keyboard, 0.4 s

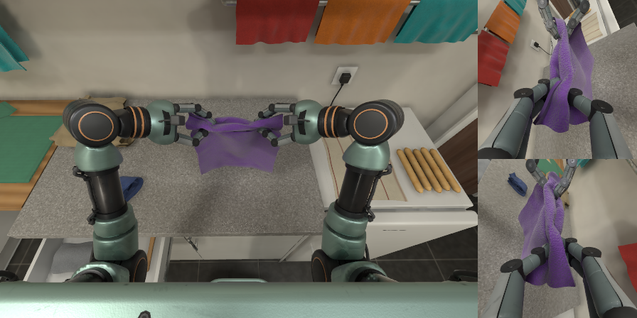R 60 382 359, -72 52 47, -1 -68 74, 4, tips 0 -16 146, 12 3 148, -12 7 148. L -77 381 358, 71 52 48, 0 68 -73, 1, tips 0 14 146, 12 -3 148, -12 -6 147. Base. Head 0 56. Camera 829, 0 83 55, 100 0 0

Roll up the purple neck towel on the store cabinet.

R> f37 s7 k2 e1 l2 x4 L> f37 s6 k3 q2 j2 x1
